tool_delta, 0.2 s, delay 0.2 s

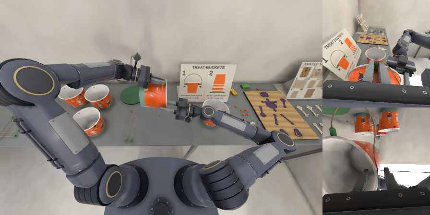R 13 494 363, -97 3 24, -24 1 -97, 36. L 7 395 444, 95 32 1, 1 0 -100, 11. Base. Head 0 54. Camera 778, 0 81 58, 100 0 0

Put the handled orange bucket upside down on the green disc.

R502498457499502500500 L497500497498498501489 B500500500 E500500
